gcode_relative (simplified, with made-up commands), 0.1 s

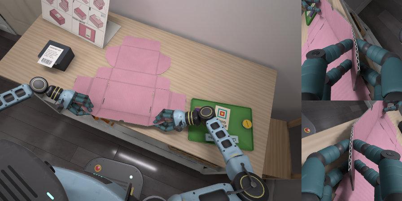R 399 -197 47, -19 87 -45, 61 47 64, 0, tips 19 -6 131, 19 8 130, -19 9 131, -19 -5 131. L 377 120 47, -7 -89 -45, -67 38 -64, 0, tips 18 10 130, 19 -4 130, -19 -5 130, -19 9 130. Base. Camera 154 -176 862, 38 4 -92, 24 -97 6

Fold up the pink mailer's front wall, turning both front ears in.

T1 G91 G1 X-4.2 Y-0.7 Z0.3 A0.6 B3.3 C-2.7 S0.0
T2 G91 G1 X-2.7 Y0.8 Z0.4 A-0.8 B3.4 C1.4 S0.6
